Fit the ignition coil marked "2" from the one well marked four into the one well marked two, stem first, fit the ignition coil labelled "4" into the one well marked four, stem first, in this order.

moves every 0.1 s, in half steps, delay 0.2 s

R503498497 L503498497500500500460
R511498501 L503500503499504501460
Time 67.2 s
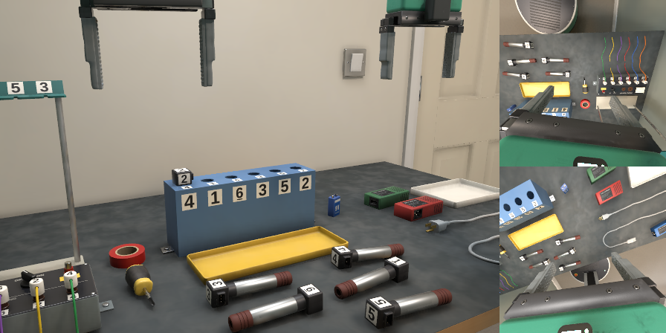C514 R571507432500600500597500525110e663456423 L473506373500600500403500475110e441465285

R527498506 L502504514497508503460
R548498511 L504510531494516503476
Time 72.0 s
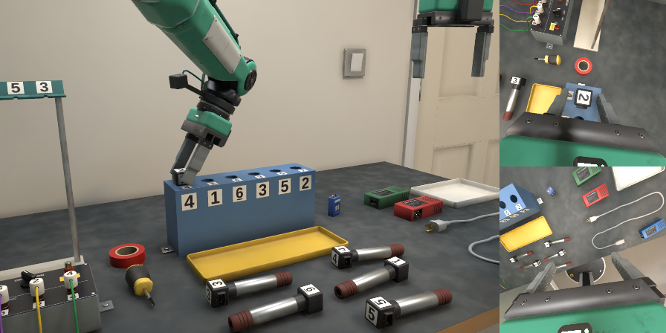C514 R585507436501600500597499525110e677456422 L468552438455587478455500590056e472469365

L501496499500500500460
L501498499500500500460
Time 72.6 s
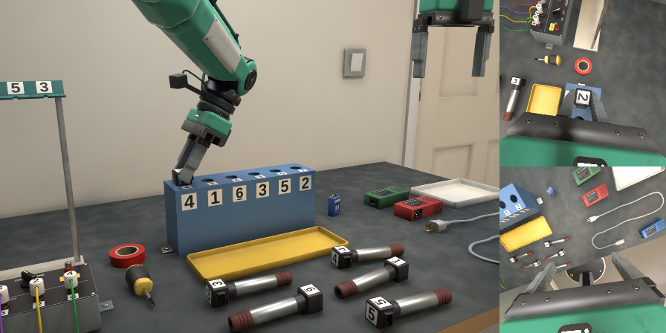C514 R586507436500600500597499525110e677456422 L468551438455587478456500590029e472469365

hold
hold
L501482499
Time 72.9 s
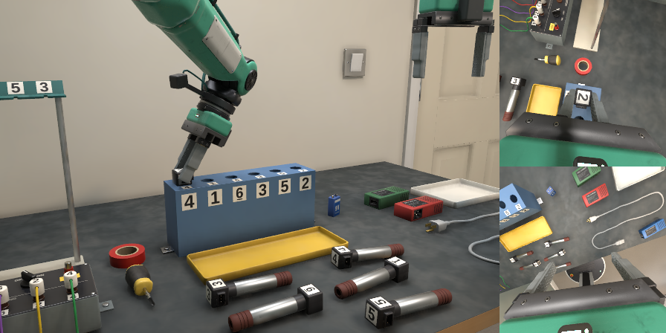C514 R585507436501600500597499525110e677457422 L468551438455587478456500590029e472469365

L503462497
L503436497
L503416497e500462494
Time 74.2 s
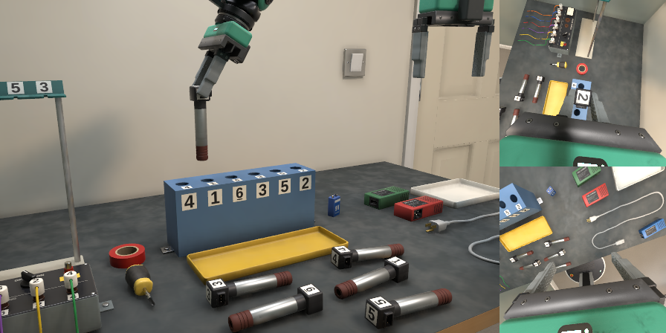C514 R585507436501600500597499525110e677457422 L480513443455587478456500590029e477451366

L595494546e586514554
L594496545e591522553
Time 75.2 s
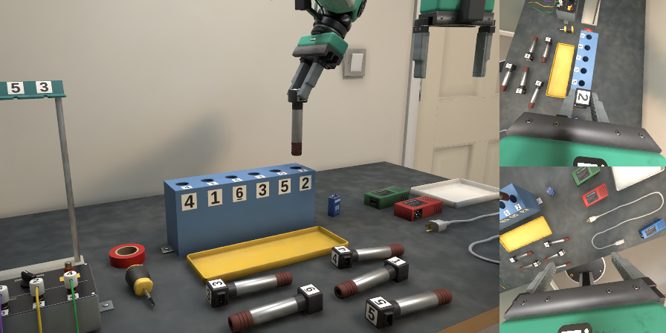C514 R586507436500600500597500525110e677457422 L525518466455586477456500590029e519461389

hold
hold
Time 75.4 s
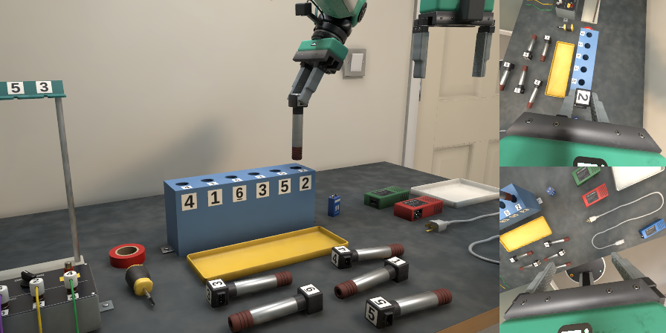C514 R586507436500600500597500525110e677457422 L525520466455586478456500590029e519462389

hold
hold
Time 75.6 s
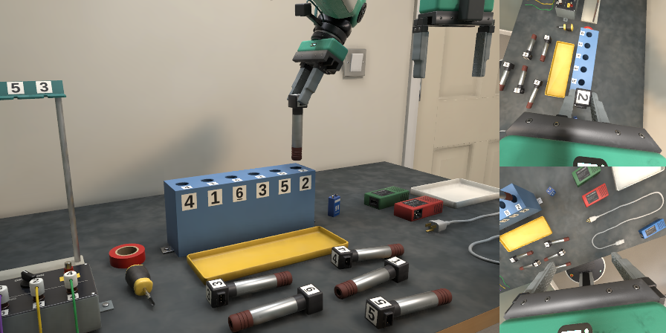C514 R586507436500600500597500525110e677457422 L525520466455586478456500590029e519462389

L497496494
L496496493
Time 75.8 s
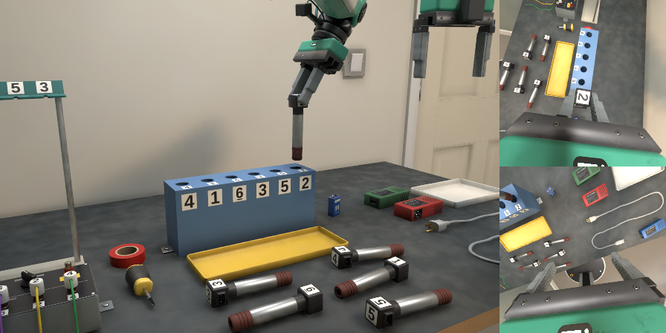C514 R586507436500600500597500525110e677457422 L525520466455586478456500590029e519462389

hold
hold
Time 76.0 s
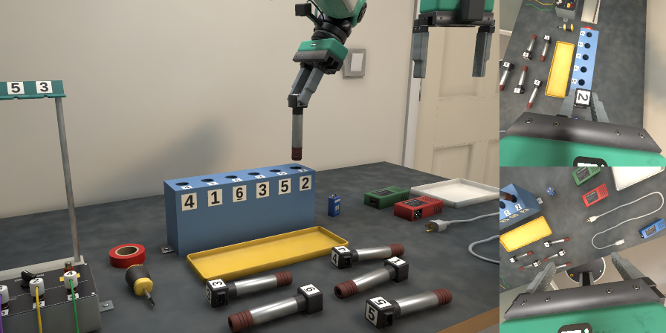C514 R586507436500600500597500525110e677457422 L524520466455586478456500590029e519462389

L502498496
hold
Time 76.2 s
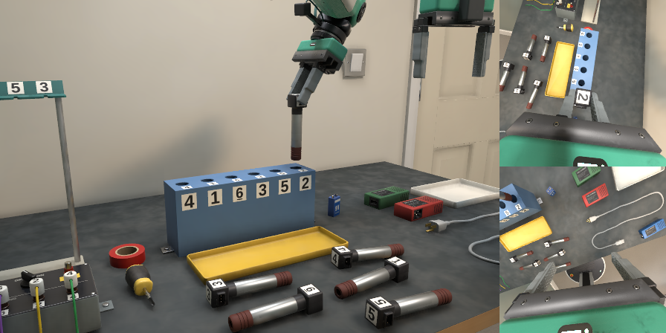C514 R586507436500600500597500525110e677457422 L524520466455586478456500590029e518461389

hold
hold
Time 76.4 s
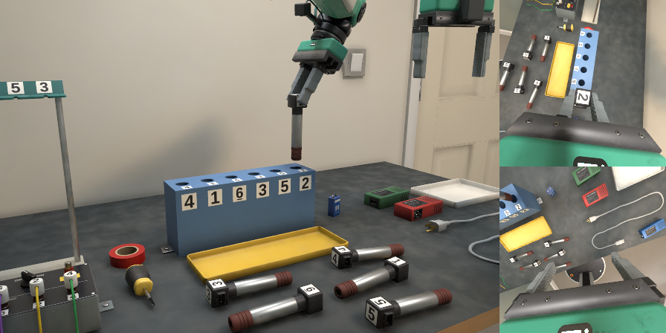C514 R586507436500600500597500525110e677457422 L524520466455586478456500590029e518462389

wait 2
L499506496
L497516494
L497522494499500501500
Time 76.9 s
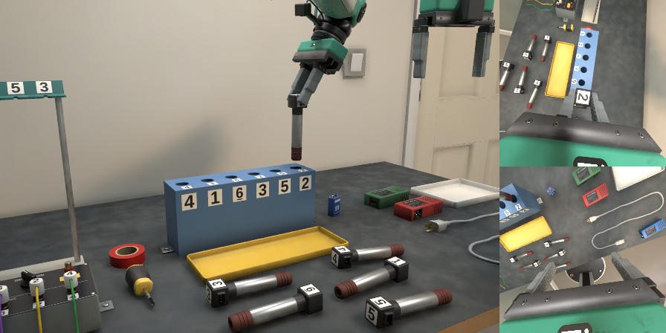C514 R586507436500600500597500525110e677457422 L524520466455586478456500590029e519462389

L499524496
L500534497
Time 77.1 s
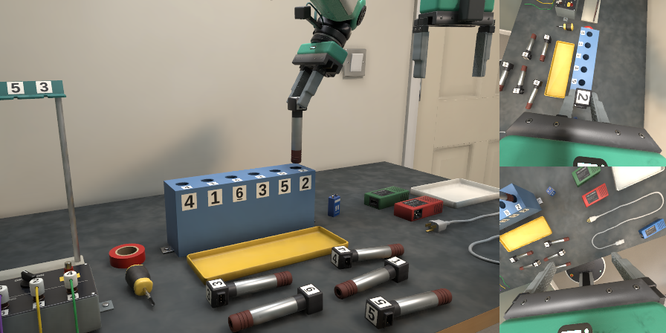C514 R586507436500600500597500525110e677457422 L524522465455586478456500590029e518463389

L500544497
L499558496e518536505
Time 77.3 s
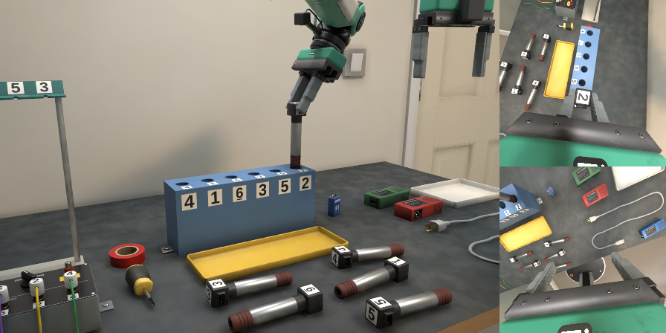C514 R586507436500600500597500525110e677457422 L524525465455586477456501590029e519465389

L499570496e520540504
L499570496
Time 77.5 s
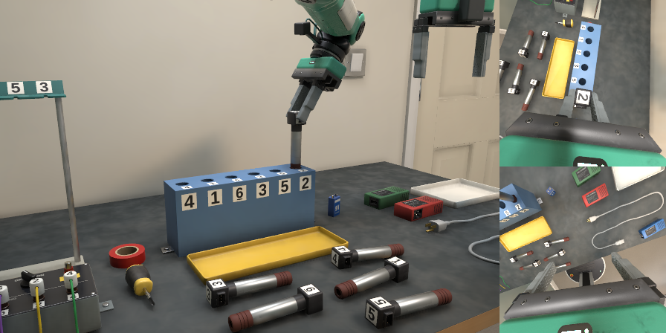C514 R586507436500600500597500525110e677457422 L524530466455586477456501590029e519468390

L500564494
L499548496
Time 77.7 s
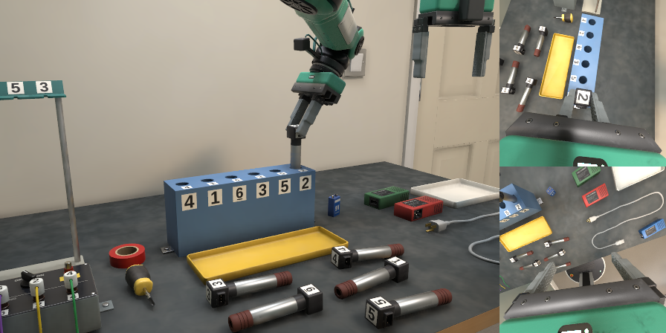C514 R586507436500600500597500525110e677456422 L524538466455586477456501590029e520471390

L499534496
L499522496
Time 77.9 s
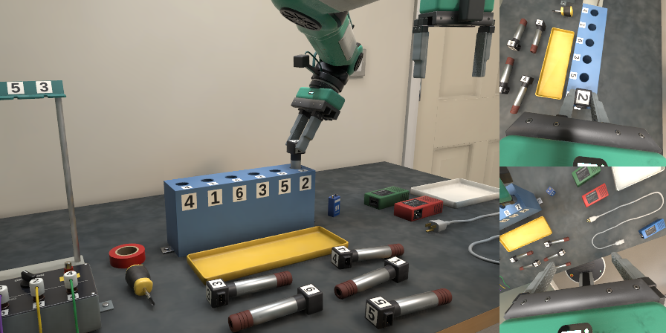C514 R586507436500600500597500525110e677456422 L524545466455586477456501590029e521476391

L500516494
L500508494
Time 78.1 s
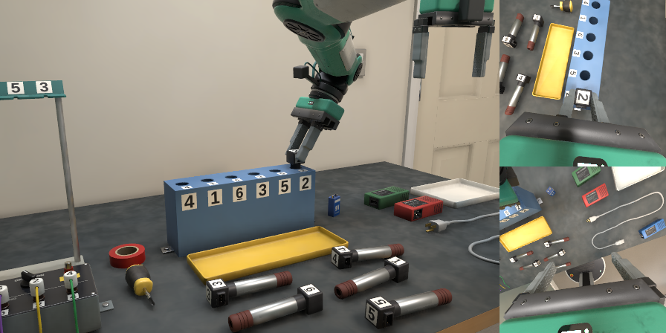C514 R586507436500600500597500525110e677456422 L524550466455586477456501590029e522479391

hold
hold
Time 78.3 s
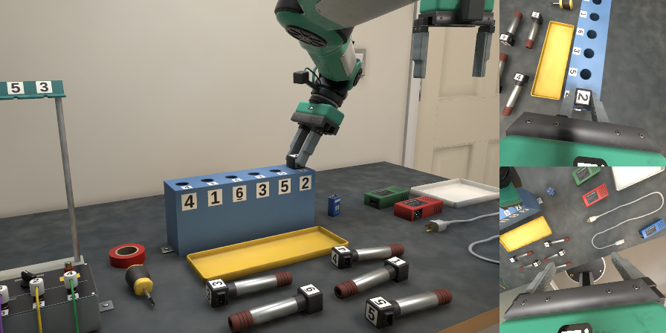C514 R586507436500600500597500525110e677456422 L524551466455586477456501590029e523480391

L499500496500500500513
L499496496500500500517
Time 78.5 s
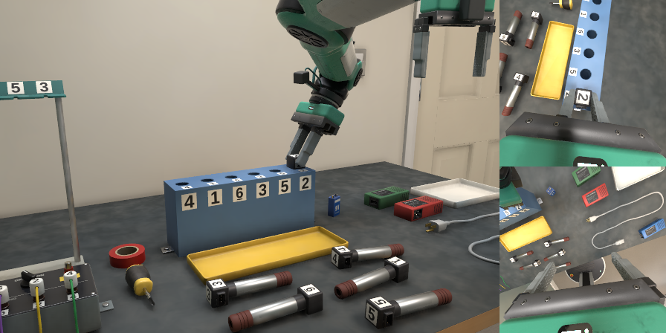C514 R586507436500600500597500525110e677456422 L524551466455586477456500590029e523480391

hold
L499490496
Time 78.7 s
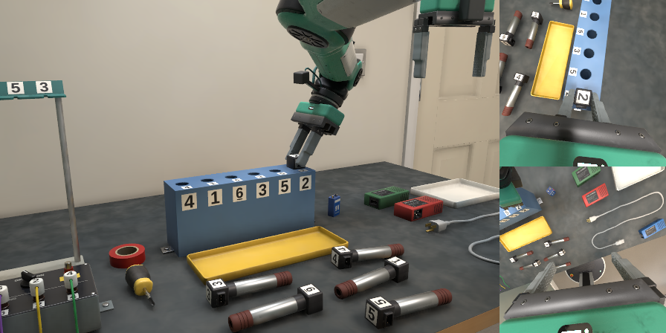C514 R586507436500600500597500525110e677456422 L524552466455586477456501590042e523480391

L502480496
L506462497501500499500
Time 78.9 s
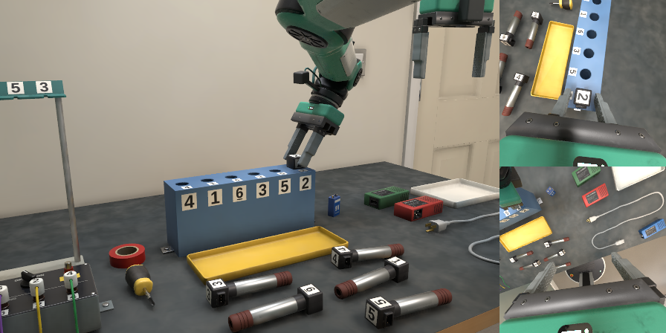C514 R586507436500600500597500525110e677456422 L524551466455586477456501590046e523480391

L512438492502500496500
L517428482505502490505e464446492
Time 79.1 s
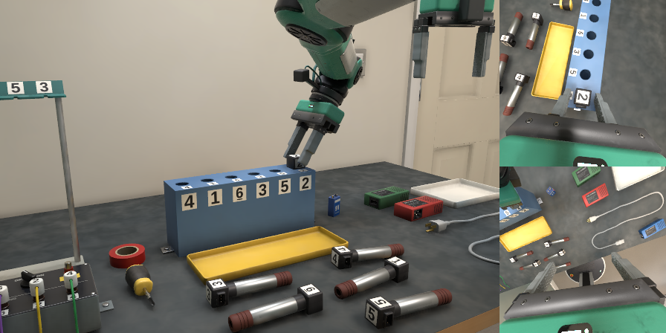C514 R586507436500600500597500525110e677456422 L524550466455586477456501590046e523479391

L512460460510504481500e419448479
L508504437511504471500e384474461
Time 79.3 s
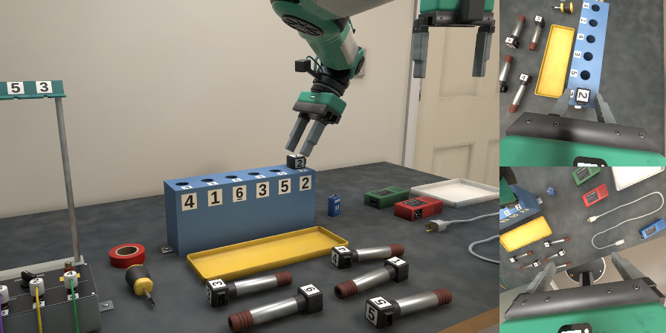C514 R586507436500600500597500525110e677456422 L525544465456587478456501590046e520475390

L504530427512504465500e379494450
L504538424513504464500
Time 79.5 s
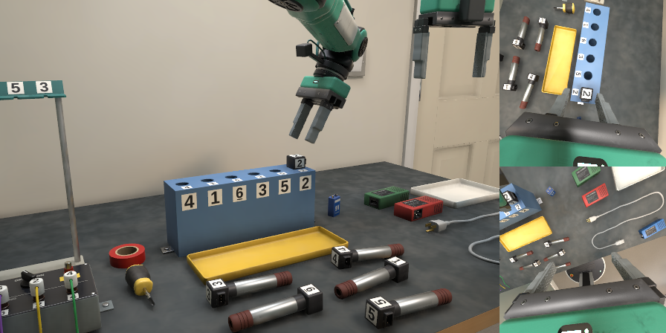C514 R586507436500600500597500525110e677457422 L527538462461590481457500590051e511468388

L507540424513504464500
L507538424513504464500
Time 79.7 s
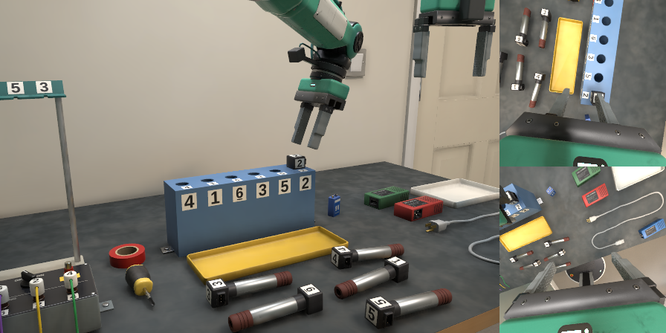C514 R586507436500600500597500525110e677457422 L528541454472595486459501591051e497466382

L508540425513504464500
L508540425513504464500
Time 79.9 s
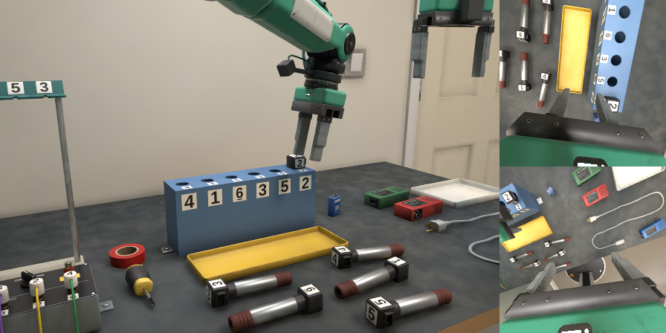C514 R586507436500600500597500525110e677457422 L528546446484598492461501592051e485468375

L508544428513506464500e427538428
L509546433515506465500
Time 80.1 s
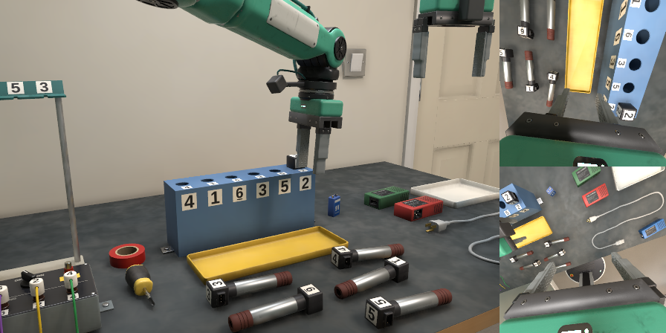C514 R586507436500600500597500525110e677457422 L529550438497600497463502593051e474472368

L509550435515504465500
L507552439512504465500
